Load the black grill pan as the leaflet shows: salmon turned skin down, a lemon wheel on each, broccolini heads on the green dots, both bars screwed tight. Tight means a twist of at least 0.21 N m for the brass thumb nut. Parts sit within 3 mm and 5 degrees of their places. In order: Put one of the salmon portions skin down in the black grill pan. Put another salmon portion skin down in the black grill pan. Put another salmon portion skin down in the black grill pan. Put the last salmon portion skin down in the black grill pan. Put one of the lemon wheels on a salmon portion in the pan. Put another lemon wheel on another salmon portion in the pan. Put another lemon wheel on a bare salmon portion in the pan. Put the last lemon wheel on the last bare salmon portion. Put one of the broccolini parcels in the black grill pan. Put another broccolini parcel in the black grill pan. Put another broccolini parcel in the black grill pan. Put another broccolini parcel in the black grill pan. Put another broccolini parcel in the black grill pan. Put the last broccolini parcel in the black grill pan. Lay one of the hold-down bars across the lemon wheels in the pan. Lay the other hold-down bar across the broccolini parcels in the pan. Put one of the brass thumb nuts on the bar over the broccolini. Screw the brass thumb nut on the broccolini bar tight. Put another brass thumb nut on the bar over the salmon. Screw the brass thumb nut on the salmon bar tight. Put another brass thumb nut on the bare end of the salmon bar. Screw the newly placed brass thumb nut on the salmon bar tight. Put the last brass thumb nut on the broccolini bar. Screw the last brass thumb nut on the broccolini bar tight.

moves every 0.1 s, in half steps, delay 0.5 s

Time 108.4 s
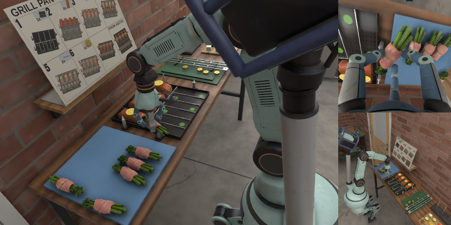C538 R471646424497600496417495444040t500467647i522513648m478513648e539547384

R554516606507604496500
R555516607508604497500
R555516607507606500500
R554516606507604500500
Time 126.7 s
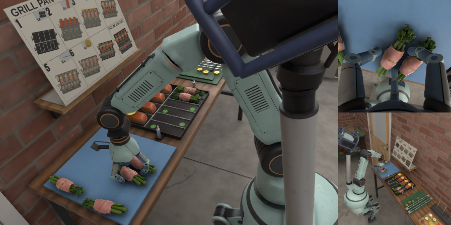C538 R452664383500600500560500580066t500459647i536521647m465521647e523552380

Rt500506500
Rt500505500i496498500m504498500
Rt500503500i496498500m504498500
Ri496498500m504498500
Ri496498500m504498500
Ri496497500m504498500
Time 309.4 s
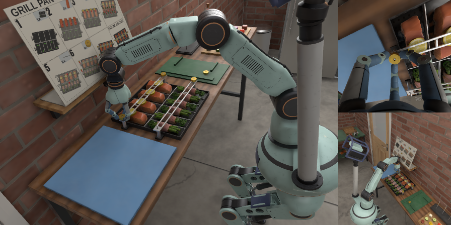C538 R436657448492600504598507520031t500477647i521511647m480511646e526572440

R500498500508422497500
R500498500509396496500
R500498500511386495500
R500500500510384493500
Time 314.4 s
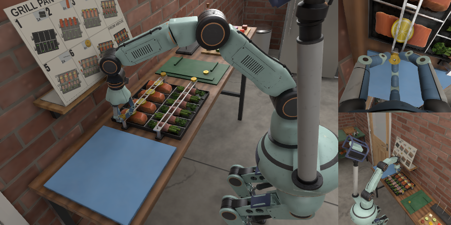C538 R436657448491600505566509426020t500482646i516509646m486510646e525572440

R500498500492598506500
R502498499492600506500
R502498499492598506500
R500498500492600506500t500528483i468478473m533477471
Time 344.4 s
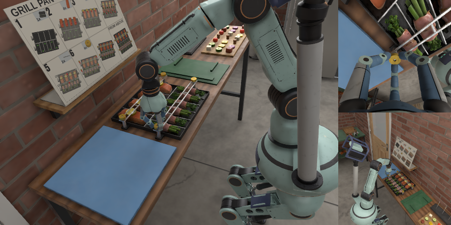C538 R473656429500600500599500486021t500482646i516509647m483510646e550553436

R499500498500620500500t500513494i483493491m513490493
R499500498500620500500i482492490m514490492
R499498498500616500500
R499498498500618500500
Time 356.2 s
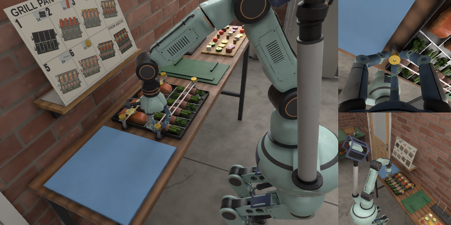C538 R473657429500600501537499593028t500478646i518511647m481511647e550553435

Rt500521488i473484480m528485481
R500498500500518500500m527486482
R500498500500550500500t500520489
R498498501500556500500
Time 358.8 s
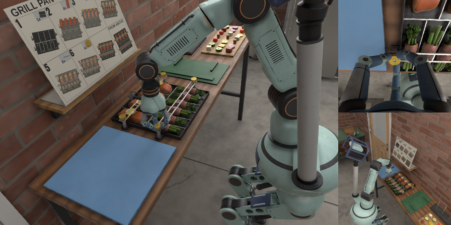C538 R473657429500600500586500552019t500484645i516503645m487514646e550553436

Rt500507497i489497495m509491495
R502496496t500499500i501500500m499500500
Rt500497500i502502500m497501500
Rt500496500i503503500m495502500
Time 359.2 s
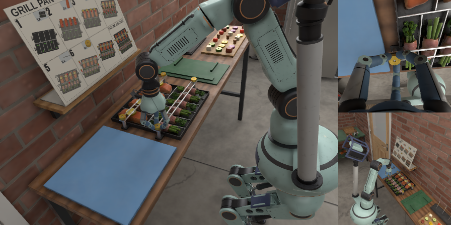C538 R473657429500600500591500542019t500484645i516503645m486514646e550553436

Rt500493500i505507499m493500500
Rt500494501i505508500m494499501
Rt500497501i503508500m496498500
R500500500500498500500t500499501i500504501m498498500
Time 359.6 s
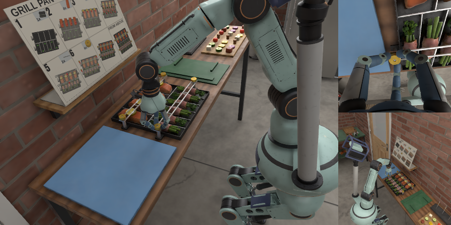C538 R473657429500600500591500542024t500481645i519503646m486515646e550553436

R500498500500478500500
R500496500500454500500
R500496500500430500500
R500498500500410500500
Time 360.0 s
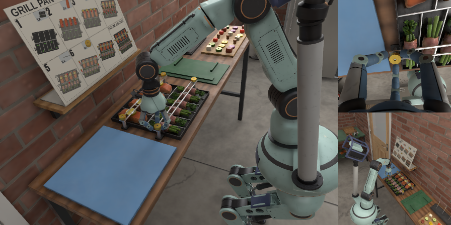C538 R473656429500600500591500542036t500475646i524511646m479515646e550553435

R500500500500402500500
R500502500500404500500
R501502502500422500500
R499504503500440500500
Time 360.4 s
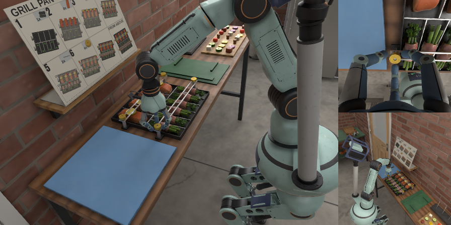C538 R473656429500600500573500568036t500474646i523513647m478513646e550553435

R498502501500468500500
hold
R500500500500498500500
hold
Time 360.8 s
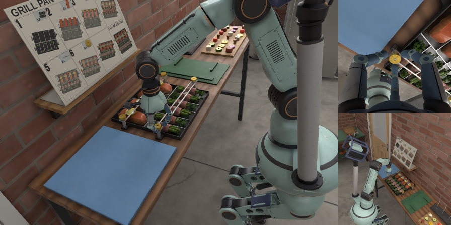C538 R473656429500600500513500599036t500474646i523513647m478513646e550553436

hold
hold
hold
R500502500
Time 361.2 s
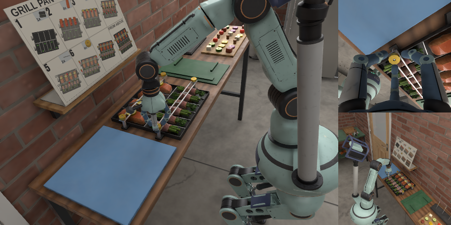C538 R473656429500600500499500600036t500474646i523513647m478513646e550553436

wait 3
Rt500505500i495498500m503497500
hold
Rt500505500i495498500m503498500
Rt500505500i495497500m504498500
Rt500499500i496497500m504498500
Rt500499500i495497500m504498500
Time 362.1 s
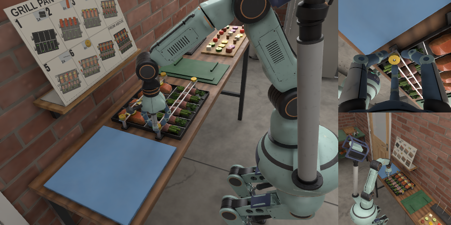C538 R473657429500600500499500600034t500475646i522512647m478513646e550553436

Rt500507497i493496496m507496497
Rt500520491i478488486m521488487
Rt500529483i467481473m533482474
Rt500531481i465480469m536480470
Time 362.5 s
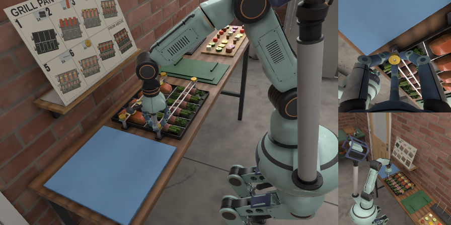C538 R473657429500600500499500600025t500480647i517510647m482511646e550553436

R500500500500514500500i466480471
R503498501500536500500t500529482
R501498502500552500500i466482471
R500498500500558500500i464483471m534478471
R500498500500546500500i463486471
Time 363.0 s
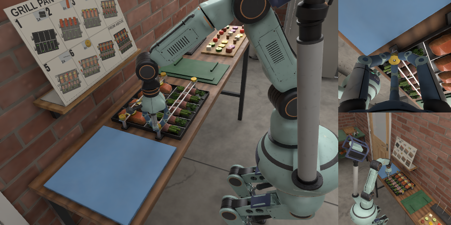C538 R473657429500600500499500600020t500482646i514508646m483509646e550553436

R500498500500522500500t500524486i466491477m526476477
Rt500525485i463492475m526474476
Rt500527483i460491471m528471472
hold
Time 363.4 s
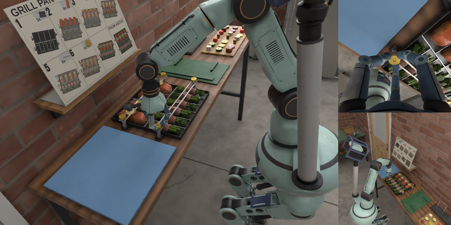C538 R473657429500600500527500596019t500483645i516504645m486513645e550553436

Ri460492471m528470472
Rm528470471
R501496502i459493471m528469471
Rt501527483m527469472
Rt501527483i459494471
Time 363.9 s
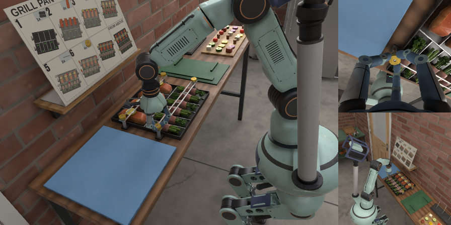C538 R473657429500600500541500591019t500483645i516503645m488514645e550554436

hold
Rt501528483i459495471m527469471
R503496501500508500500
R503496501500546500500t501527483i458496471m527468471
R503496501500580500500
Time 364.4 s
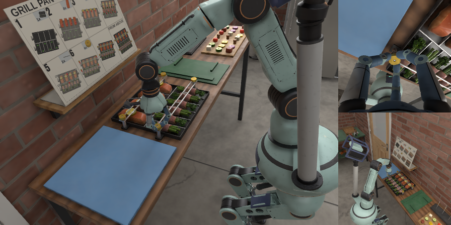C538 R473657429500600500541500591019t500483645i516504645m487513645e550553436

R503496501500560500500t501527483i458497471m526467471
R502496499500524500500
Rt501527483i458499471m526466470
Rt501527483m526465470
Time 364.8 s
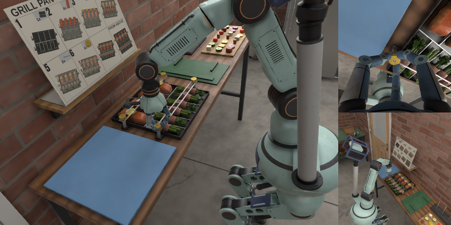C538 R473657429500600500553500585019t500483645i516504645m487513645e550553436

Rt501521488i464498478m524472477
Rt500508497i489497495m509491495
Rt500499500i501500500m499500500
Rt500497500i502502500m497501500
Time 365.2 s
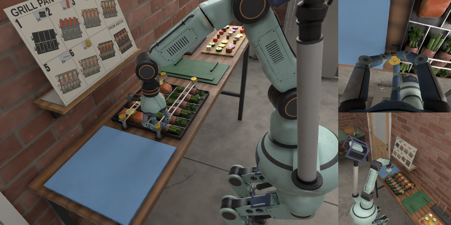C538 R473657429500600500572500569019t500483645i516504645m486514645e550553436

Rt500495500i503503500m495501500
Rt500491500i507508500m491501500
Ri507509500m492500501
Rt500496501i504508501m494499501
Ri501504501
Ri499501500m499499500
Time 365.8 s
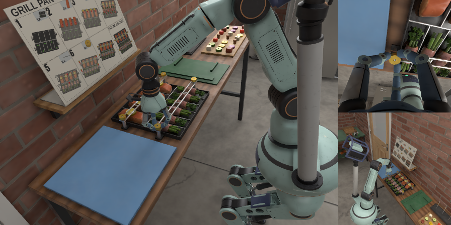C538 R473656429500600500573500568025t500480646i520504646m485516646e550553436

Ri499500500
hold
Rt500499500
hold
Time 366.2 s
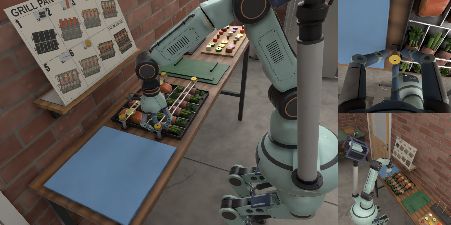C538 R473656429500600500573500568040t500472646i525513646m477515647e550553436

hold
R500502500
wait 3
R500490500t500488500i510506500m489506500
R502478499t500478500i519511500m480511500
R507460496
R514444493
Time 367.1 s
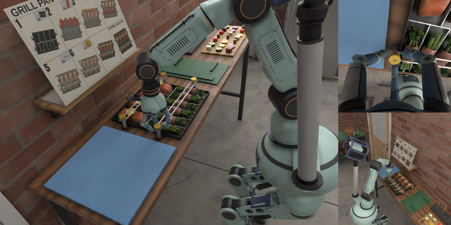C538 R473657429500600500573500568040t500472647i525514647m476514646e550553436

R527428487
R537418480
R538424482i501501500
R532440483
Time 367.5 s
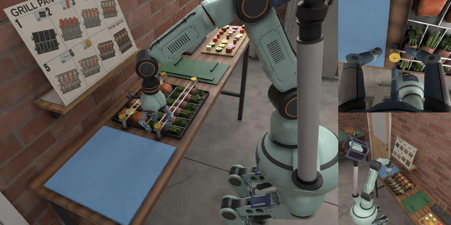C538 R473652429500600500573500568076t500453647i539522647m461523647e552552436

R521460488
R514476493
R507488496
R502496499
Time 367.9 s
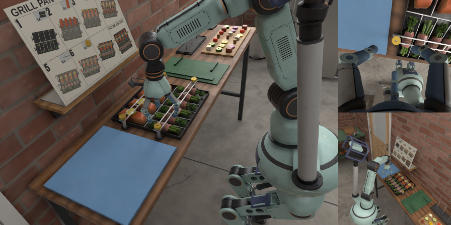C538 R480636425499600500573500568084t500450647i543525647m457525646e563548436

hold
hold
hold
hold
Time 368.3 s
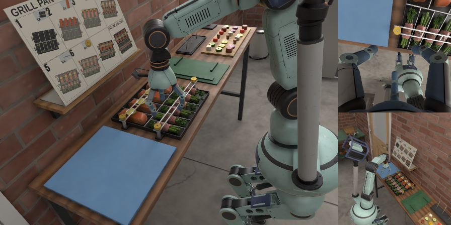C538 R484629423500600500573500568085t500450647i544525647m457525646e568546436

hold
hold
hold
hold
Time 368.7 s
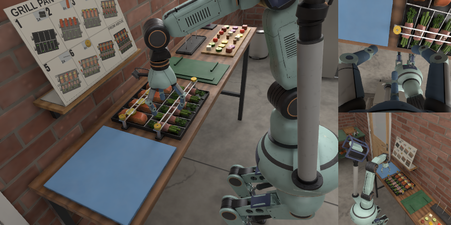C538 R484629423500600500573500568085t500450647i544525647m457525646e568546436

hold
hold
hold
hold
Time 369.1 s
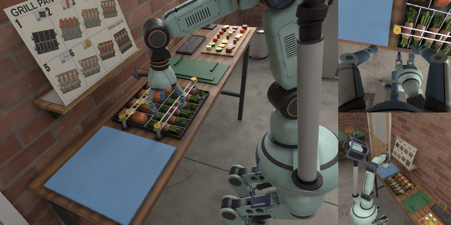C538 R484629423500600500573500568085t500450647i544525647m457525646e568546436

hold
hold
hold
hold
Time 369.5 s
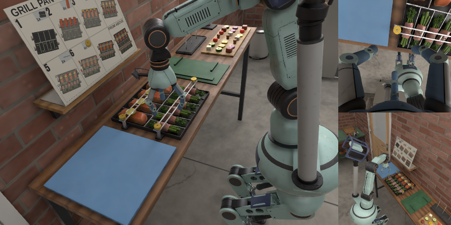C538 R484629423500600500573500568085t500450647i544525647m457525646e568546436

done
